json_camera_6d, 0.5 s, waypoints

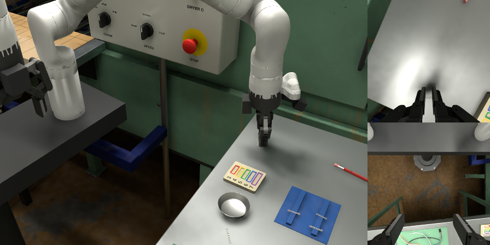R -281 0 661, 0 79 62, 61 -48 62, 85. L 201 34 993, 9 79 61, -10 61 -78, 13. Camera 1443, 0 -79 -62
{"right": {"position": [-0.281, 0.000, 0.661], "rotation": [-0.789, -0.379, 0.483, 0.614, -0.485, 0.623], "gripper": 0.085}, "left": {"position": [0.201, 0.034, 0.993], "rotation": [0.992, -0.010, -0.129, -0.096, 0.612, -0.785], "gripper": 0.013}}

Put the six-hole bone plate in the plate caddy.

{"right": {"position": [-0.281, 0.000, 0.661], "rotation": [-0.789, -0.379, 0.483, 0.614, -0.485, 0.623], "gripper": 0.085}, "left": {"position": [0.180, 0.035, 0.994], "rotation": [0.787, 0.309, -0.534, -0.613, 0.484, -0.624], "gripper": 0.013}}
